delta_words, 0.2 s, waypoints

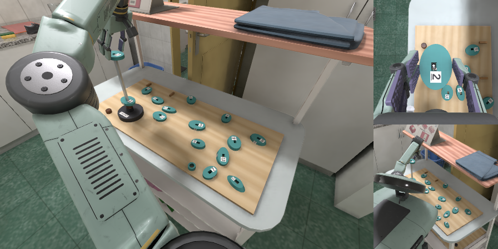R -265 221 626, -40 87 28, 58 0 82, 55. Base. Head 13 44. Camera 538, 0 69 72, 100 0 0

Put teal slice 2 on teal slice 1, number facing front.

R left 1 down 10 cw 1 close 6 B500500500
